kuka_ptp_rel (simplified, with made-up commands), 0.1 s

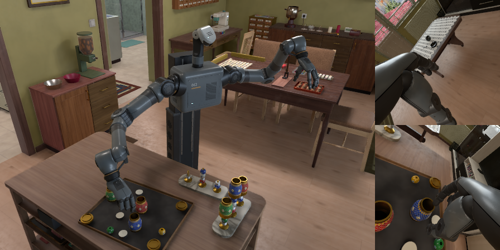R joints 6 67 6 74 83 -62 -30, 529 -623 113, 0 1 -100, 98 20 0, 24, tips 17 19 123, 26 74 125, 6 43 75, -13 40 67. L joints 0 77 47 120 85 -103 20, 422 462 445, 0 0 -100, -100 0 0, 96, tips 17 13 122, 29 -106 123, 6 -107 125, -18 -107 121. Torso joints 675. Camera 1442 -857 1020, -76 43 -49, 49 87 2

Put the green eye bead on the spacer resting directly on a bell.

R: PTP_REL {A1 3.39, A2 -0.69, A3 -1.28, A4 -6.02, A5 -0.88, A6 0.80, A7 -1.13}
R: GRIP(23.5)
